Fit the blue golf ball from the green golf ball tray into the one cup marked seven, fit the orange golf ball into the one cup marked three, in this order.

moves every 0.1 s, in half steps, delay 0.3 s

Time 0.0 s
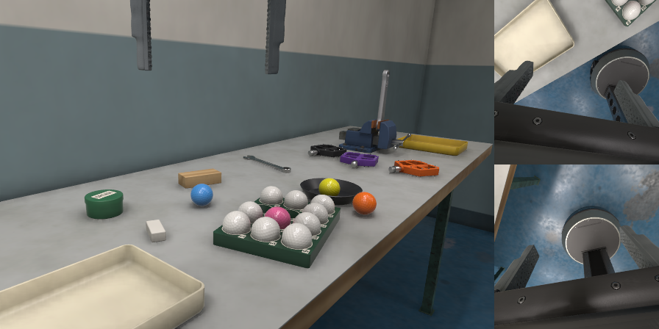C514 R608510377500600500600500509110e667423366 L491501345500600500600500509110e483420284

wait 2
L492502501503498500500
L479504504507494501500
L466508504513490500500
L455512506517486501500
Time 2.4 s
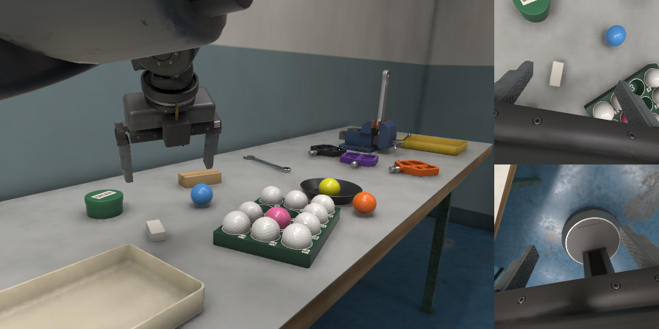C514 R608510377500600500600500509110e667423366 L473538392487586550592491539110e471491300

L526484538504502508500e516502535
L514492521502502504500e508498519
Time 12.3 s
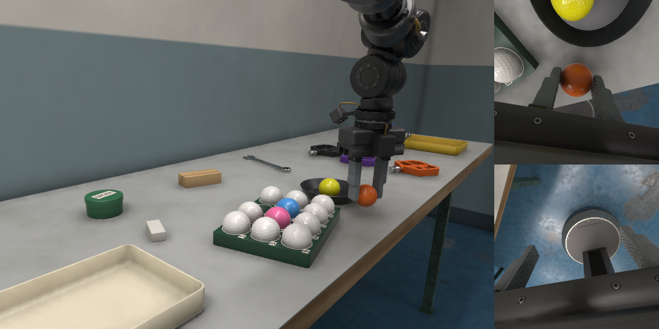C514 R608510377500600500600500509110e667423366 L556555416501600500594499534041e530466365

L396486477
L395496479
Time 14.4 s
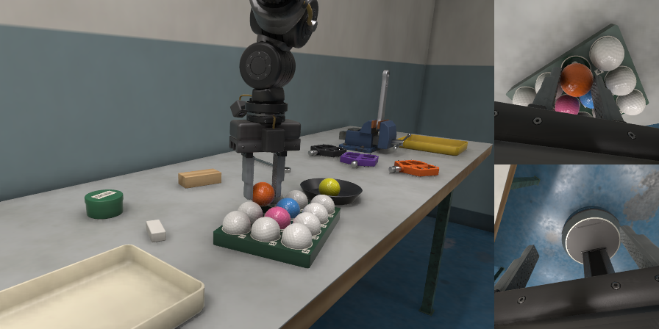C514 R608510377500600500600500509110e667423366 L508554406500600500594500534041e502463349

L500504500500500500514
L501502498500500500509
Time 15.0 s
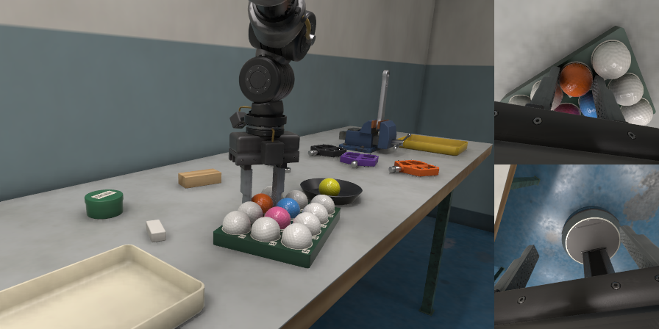C514 R608510377500600500600500509110e667423366 L508559406500600500594500534051e502466350

L500486500
L500470500e501476498
L501448498e499462494
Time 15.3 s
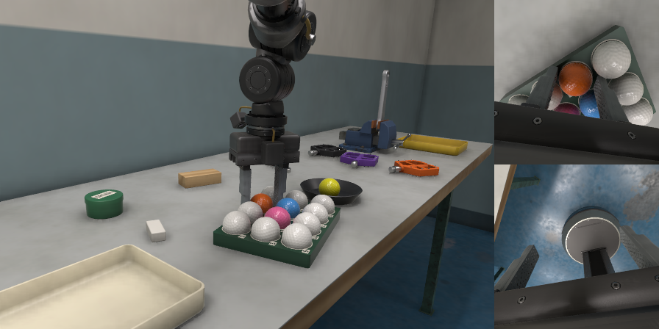C514 R608510377500600500600500509110e667423366 L508559406500600500594500534050e502466350

L502430494e496454489
L509420479
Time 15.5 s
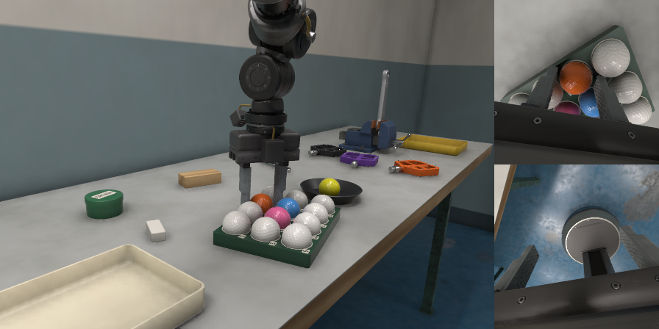C514 R608510377500600500600500509110e667423366 L508557406500600500594500534050e502465350

L515422464498500499540
L516438457498500499540
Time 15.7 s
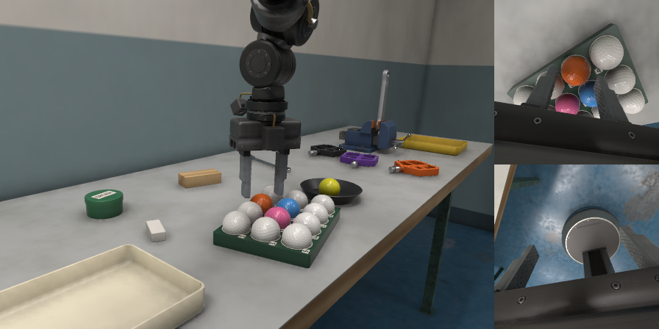C514 R608510377500600500600500509110e667423366 L508551406500600500594500534050e502461349

L516454459500500500540e479464468
L513470467500500500540e487464475
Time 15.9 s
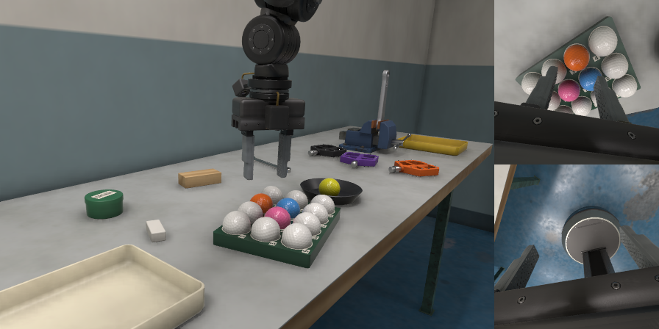C514 R608510377500600500600500509110e667423366 L510542403500600501594500534050e500456346

L509482479498500499529
L504492488
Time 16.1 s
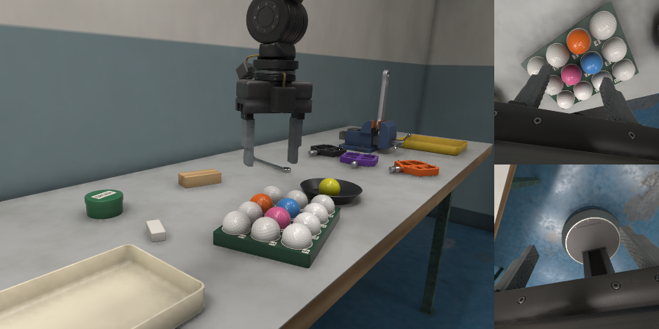C514 R608510377500600500600500509110e667423366 L511536399500600500594500534074e497452342

hold
L500500500
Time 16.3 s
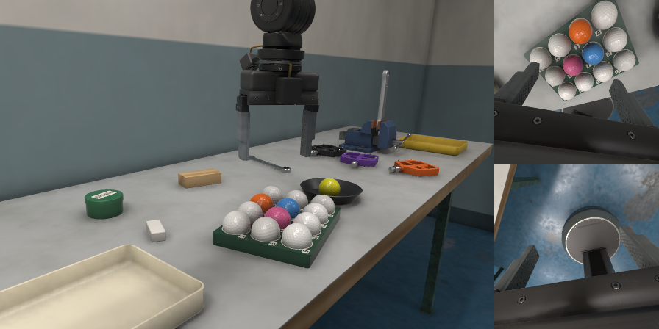C514 R608510377500600500600500509110e667423366 L512533396500600501594500534103e495447339

hold
hold
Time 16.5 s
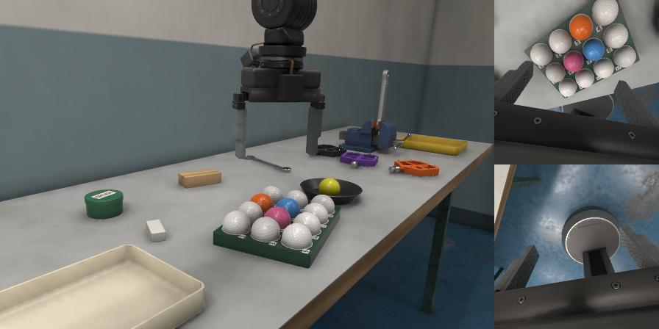C514 R608510377500600500600500509110e667423366 L513532395500600500594500534110e495447339

hold
hold
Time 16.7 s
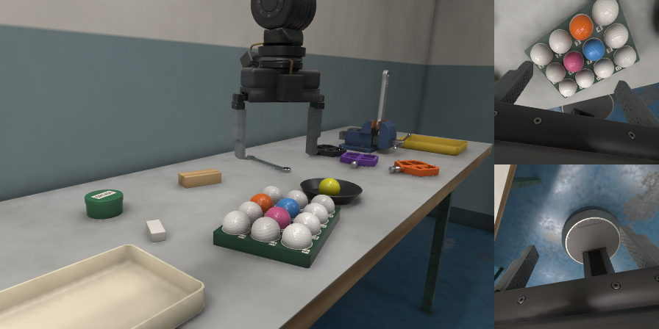C514 R608510377500600500600500509110e667423366 L513532395500600500594500534110e495447339

hold
hold
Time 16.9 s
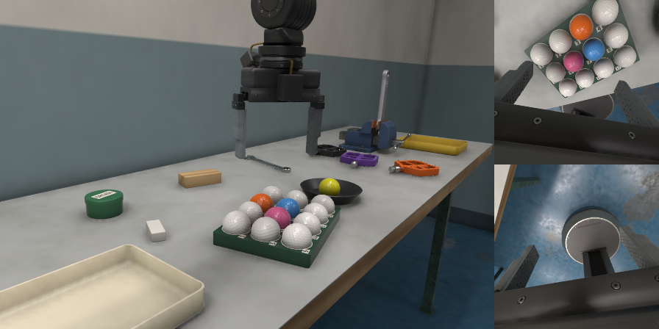C514 R608510377500600500600500509110e667423366 L513532395500600500594500534110e495447339

hold
hold
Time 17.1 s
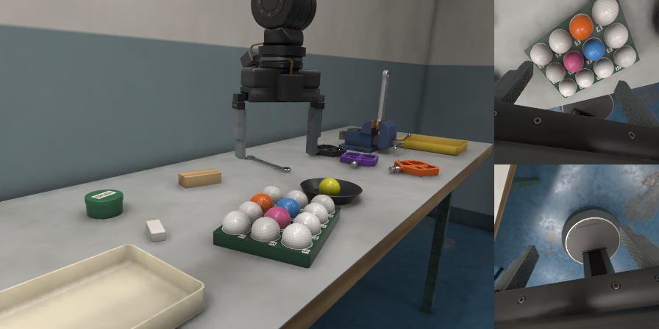C514 R608510377500600500600500509110e667423366 L513532395500600500594500534110e495447339

hold
hold
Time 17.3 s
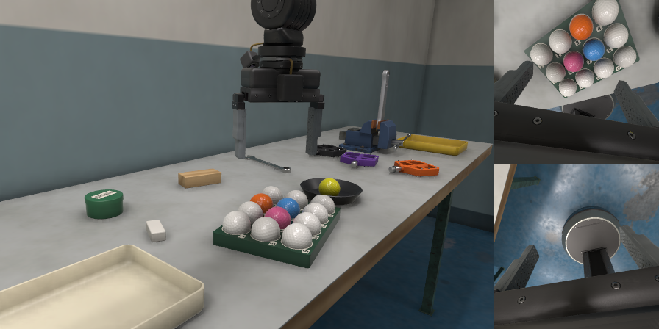C514 R608510377500600500600500509110e667423366 L513532395500600500594500534110e495447339

done
